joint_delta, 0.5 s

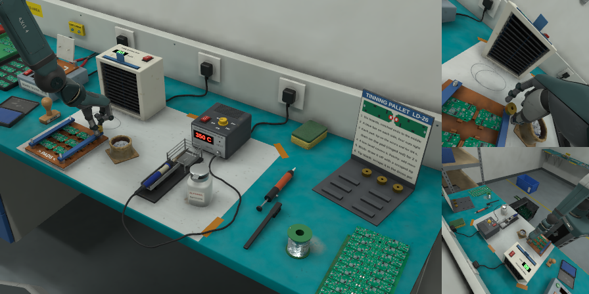R joints -21 28 135 -21 0, 468 172 48, 0 0 -100, 94 35 0, 5, tips -1 32 125, 31 59 125, 7 45 74. Torso joints 574. Base. Camera 365 -1133 917, 27 76 -60, 94 -34 0

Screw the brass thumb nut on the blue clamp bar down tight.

R499500500500500495t512506499i492493498m500500500 B500500500
